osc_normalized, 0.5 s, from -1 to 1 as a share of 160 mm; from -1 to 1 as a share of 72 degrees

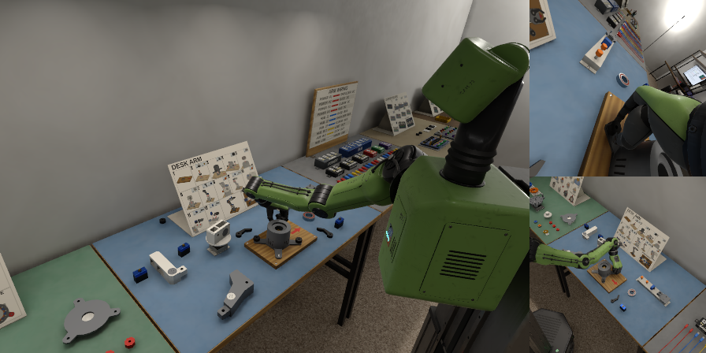R 392 -547 40, -13 15 -98, -72 -70 -1, 7, tips 8 31 124, 16 63 125, 7 44 70, -10 41 62. Base. Camera 312 532 826, 12 -88 -46, -98 -17 6

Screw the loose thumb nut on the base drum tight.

[0.000, 0.000, 0.000, 0.000, 0.000, 0.000, 0.68, -0.078, -0.108, 0.024, 0.038, 0.099, 0.023, 0.000, 0.000, 0.000, 0.000, 0.000, 0.000, 0.000, 0.000, 0.000]
